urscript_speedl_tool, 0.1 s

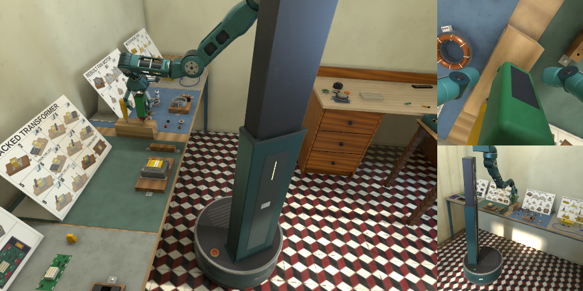R -341 605 1070, 0 100 0, -8 0 -100, 74, tips 0 -45 152, 39 23 152, -39 23 152. Base. Camera 1573, 3 61 79, 100 -4 0

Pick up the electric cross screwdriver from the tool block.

speedl(in_tool([0.002, -0.002, 0.086, 0.00, 0.00, 0.00]), a=5)
rq_move(128)
set_thumb([0.000, 0.000, 0.000])
set_index([0.000, 0.000, 0.000])
set_middle([0.000, 0.000, 0.000])
set_base([0.000, 0.000, 0.00])
